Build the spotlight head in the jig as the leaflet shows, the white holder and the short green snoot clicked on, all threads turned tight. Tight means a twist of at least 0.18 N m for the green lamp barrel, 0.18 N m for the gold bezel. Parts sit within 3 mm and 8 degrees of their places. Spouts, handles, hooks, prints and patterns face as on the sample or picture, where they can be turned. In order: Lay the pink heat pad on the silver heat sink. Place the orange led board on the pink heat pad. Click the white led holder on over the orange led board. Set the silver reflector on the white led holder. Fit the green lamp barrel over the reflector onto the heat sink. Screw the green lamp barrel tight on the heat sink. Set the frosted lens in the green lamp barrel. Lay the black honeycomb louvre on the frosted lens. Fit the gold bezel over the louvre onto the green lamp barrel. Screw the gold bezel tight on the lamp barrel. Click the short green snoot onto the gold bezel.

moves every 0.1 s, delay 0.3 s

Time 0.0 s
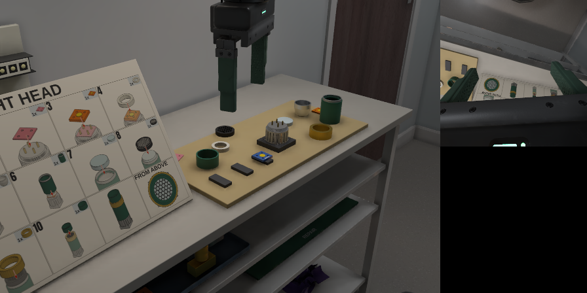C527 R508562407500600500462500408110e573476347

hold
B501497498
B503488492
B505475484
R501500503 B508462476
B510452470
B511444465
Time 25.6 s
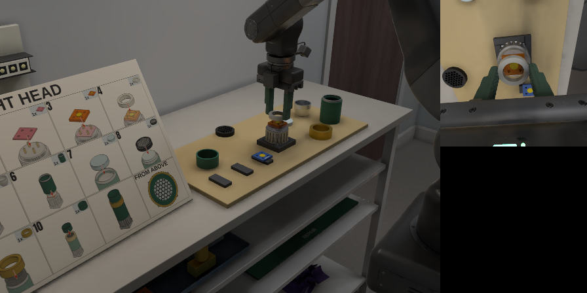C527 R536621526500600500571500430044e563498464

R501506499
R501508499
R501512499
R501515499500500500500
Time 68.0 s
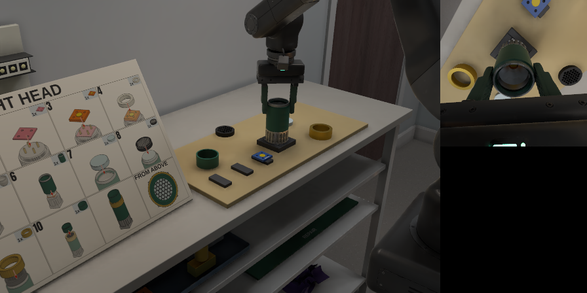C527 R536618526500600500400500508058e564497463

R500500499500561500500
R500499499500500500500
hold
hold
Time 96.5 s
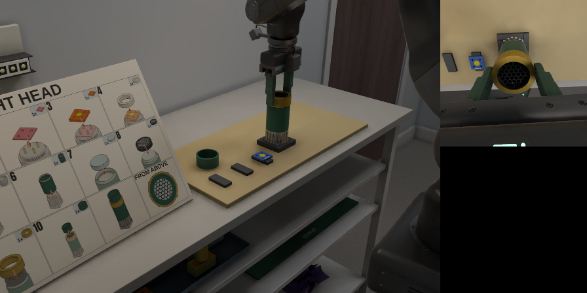C527 R536610526500600501567500575059e566494460

hold
hold
R501500499500494500500
R501500499500480500500
R501500499500464500500
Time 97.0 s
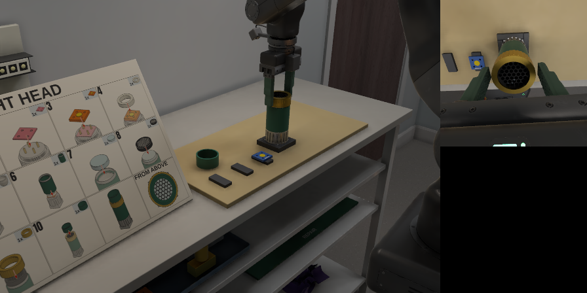C527 R536610526500600501567500575070e566494460

R500499499499450500500
R500499499499442500500
R500499499500440501500
R501499499500440501500
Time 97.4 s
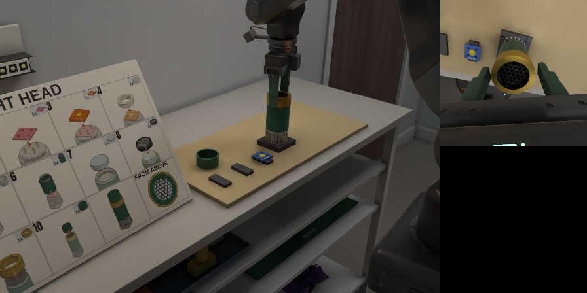C527 R536610526500600500535500594070e566494460

R501499499500439500500
R501499499500439500500
R500500499500440500500
R501499499500440500500
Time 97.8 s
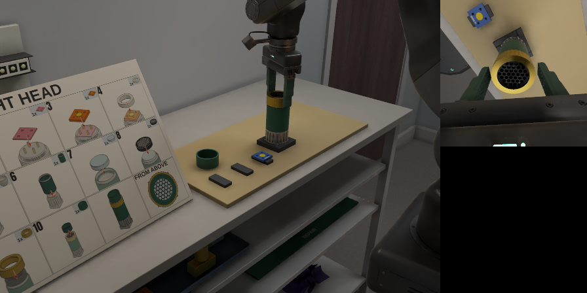C527 R536610526500600499450500587070e566494460

R500499499500439500500
R500499499500439500500
R500500499500439500500
R501500499500440500500
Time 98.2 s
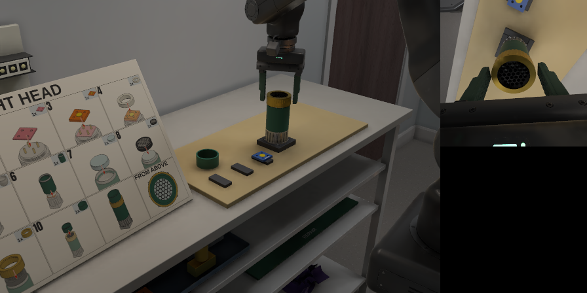C527 R536610526500600499401500516070e566494460

R501499499500440500500
R501499499500439500500
R500499499500439500500
R500499499500440500500
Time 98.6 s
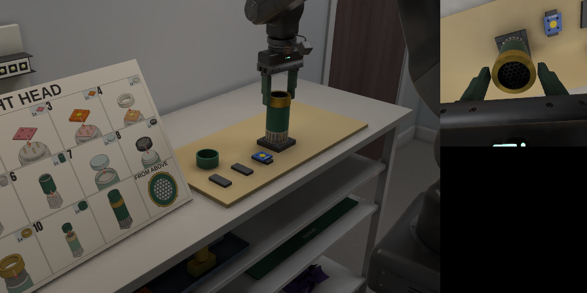C527 R536610526501600500426500433070e566494460

R500499499500440500500
R501499499500439500500
R500499499500439500500
R500499499500439500500
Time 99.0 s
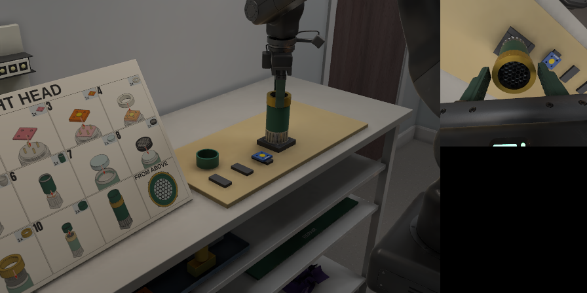C527 R536610526501600500505500400070e566494460

R500500499500439500500
R501500499500440500500
R501499499500440501500
R500499499500443501500
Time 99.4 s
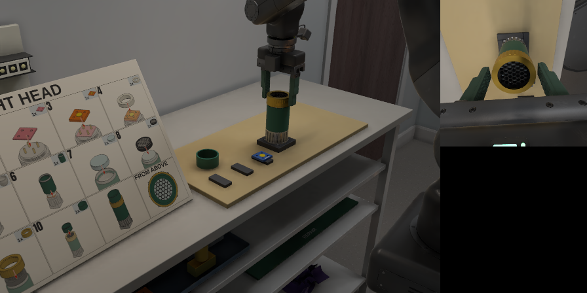C527 R536610526501600501581500442070e566494460

R500499499500451500500
R500499499500464500500
R500499499500482500500
R501499499500495500500
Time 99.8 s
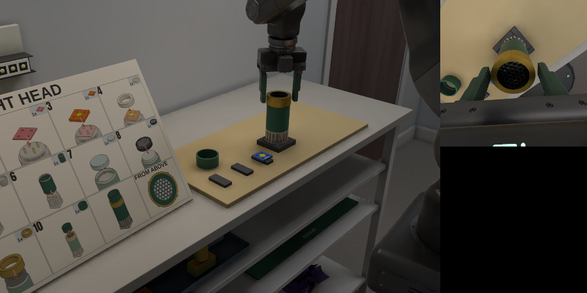C527 R536610526500600500598500522070e566494460

hold
R500500499500500500500
R500500499500500500484
hold
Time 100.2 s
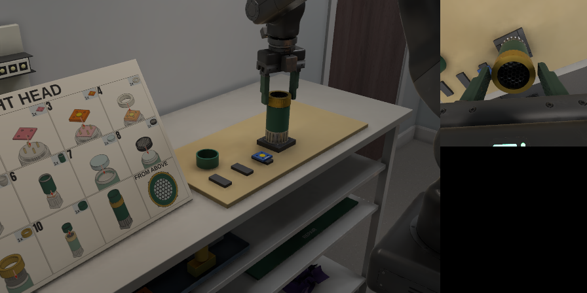C527 R536610526500600500589500545070e566494460

hold
hold
hold
hold
R501499499500506500500
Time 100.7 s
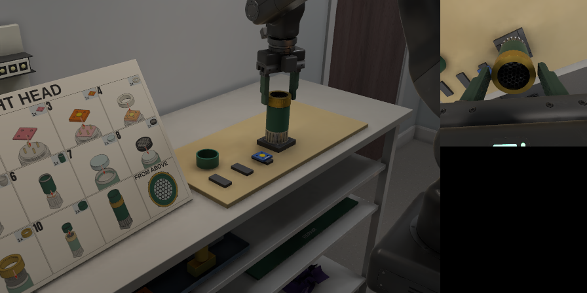C527 R536610526500600500589500545066e566494460

R501499499500521500500
R501499499500537500500
R500499499500550500500
R500499499500557500500
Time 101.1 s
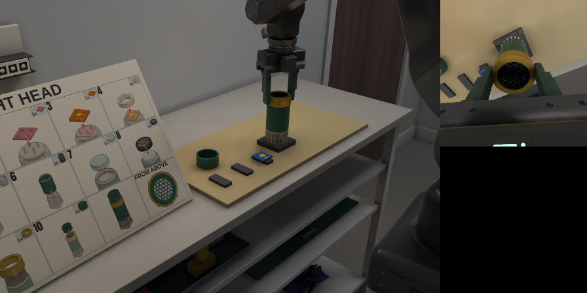C527 R536610526500600500592500539060e566494460

R500499499500560499500
R501499499500560500500
R501499499500560500500
R501499499500561500500
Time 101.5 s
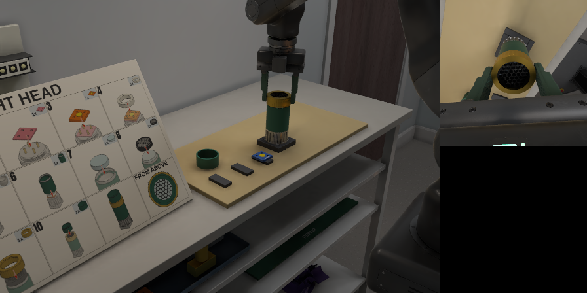C527 R536610526500600500594500466060e566494460

R500499499500561499500
R500499499500561499500
R500499499500560500500
R501499499500560500500
